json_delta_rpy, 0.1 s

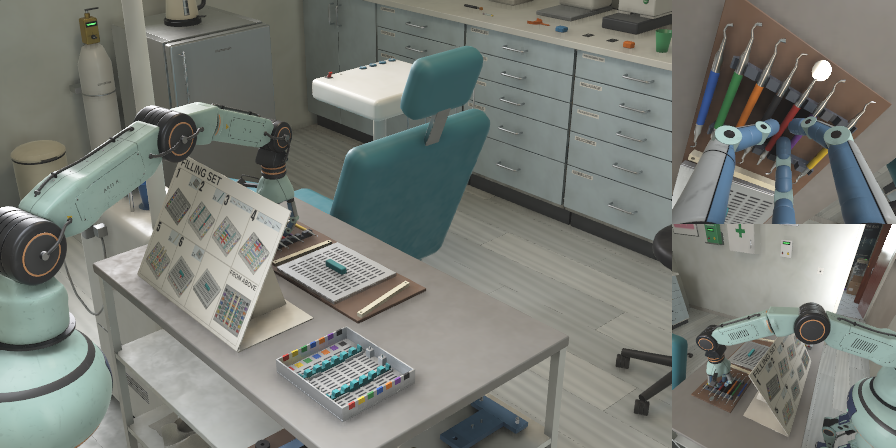R 657 173 29, 0 0 -100, 100 1 0, 14, tips 0 -15 146, 13 7 146, -13 7 146. Base. Camera -466 -1467 1015, 56 70 -44, 77 -63 -3

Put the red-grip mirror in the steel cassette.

{"arm": {"grip": 0.06, "thumb": {"thumb_x": 0.0, "thumb_y": 1.7, "thumb_z": -0.8}, "index": {"index_x": -2.0, "index_y": -1.5, "index_z": -1.0}, "middle": {"middle_x": 1.9, "middle_y": -1.2, "middle_z": -0.9}}}
